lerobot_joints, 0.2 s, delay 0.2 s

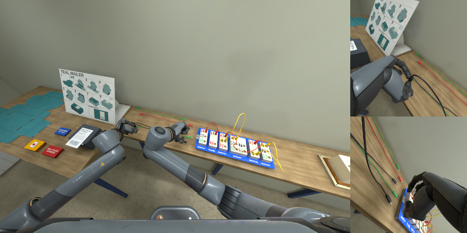R joints 17 0 -53 94 -44 -111 50, 474 -50 83, 0 -55 -84, 95 -26 17, 11, tips 15 27 107, 26 66 109, 6 43 75, -13 40 66. L joints -7 53 -29 127 1 -55 123, 524 224 89, 44 -56 -70, -66 -73 16, 0, tips 16 -35 108, 25 -56 109, 6 -45 64, -14 -44 56. Torso joints 718. Base. Head 0 48. Camera 129 0 621, 67 0 -74, 0 -100 0
{"right_j1.pos": 17.1, "right_j2.pos": 0.2, "right_j3.pos": -53.2, "right_j4.pos": 93.7, "right_j5.pos": -43.9, "right_j6.pos": -110.6, "right_j7.pos": 49.6, "right_grip.pos": 11, "right_thumb_x.pos": 14.8, "right_thumb_y.pos": 27.3, "right_thumb_z.pos": 107.3, "right_index_x.pos": 25.7, "right_index_y.pos": 66.2, "right_index_z.pos": 109.2, "right_middle_x.pos": 5.6, "right_middle_y.pos": 43.4, "right_middle_z.pos": 74.7, "right_ring_x.pos": -13.1, "right_ring_y.pos": 40.3, "right_ring_z.pos": 66.3, "left_j1.pos": -7.2, "left_j2.pos": 53.1, "left_j3.pos": -28.5, "left_j4.pos": 127.0, "left_j5.pos": 1.3, "left_j6.pos": -54.9, "left_j7.pos": 123.0, "left_grip.pos": 0, "left_thumb_x.pos": 16.5, "left_thumb_y.pos": -35.4, "left_thumb_z.pos": 107.6, "left_index_x.pos": 24.8, "left_index_y.pos": -56.2, "left_index_z.pos": 109.3, "left_middle_x.pos": 5.6, "left_middle_y.pos": -45.2, "left_middle_z.pos": 63.5, "left_ring_x.pos": -13.6, "left_ring_y.pos": -43.5, "left_ring_z.pos": 56.2, "t1.pos": 718.2, "forward.pos": 0.0, "left.pos": 0.0, "turn_left.pos": 0.0, "pan.pos": -0.1, "tilt.pos": 47.9}

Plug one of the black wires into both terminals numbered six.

{"right_j1.pos": 16.6, "right_j2.pos": 4.0, "right_j3.pos": -54.1, "right_j4.pos": 99.0, "right_j5.pos": -39.5, "right_j6.pos": -103.5, "right_j7.pos": 42.4, "right_grip.pos": 17, "right_thumb_x.pos": 16.0, "right_thumb_y.pos": 24.3, "right_thumb_z.pos": 107.9, "right_index_x.pos": 26.3, "right_index_y.pos": 69.0, "right_index_z.pos": 109.4, "right_middle_x.pos": 5.6, "right_middle_y.pos": 43.5, "right_middle_z.pos": 75.1, "right_ring_x.pos": -13.2, "right_ring_y.pos": 40.6, "right_ring_z.pos": 66.5, "left_j1.pos": -16.8, "left_j2.pos": 54.6, "left_j3.pos": -27.0, "left_j4.pos": 128.5, "left_j5.pos": -4.1, "left_j6.pos": -48.1, "left_j7.pos": 124.4, "left_grip.pos": 0, "left_thumb_x.pos": 19.3, "left_thumb_y.pos": -47.4, "left_thumb_z.pos": 101.6, "left_index_x.pos": 23.8, "left_index_y.pos": -43.6, "left_index_z.pos": 100.6, "left_middle_x.pos": 5.6, "left_middle_y.pos": -45.2, "left_middle_z.pos": 63.6, "left_ring_x.pos": -13.6, "left_ring_y.pos": -43.5, "left_ring_z.pos": 56.3, "t1.pos": 718.2, "forward.pos": 0.0, "left.pos": 0.0, "turn_left.pos": 0.0, "pan.pos": -0.1, "tilt.pos": 47.9}
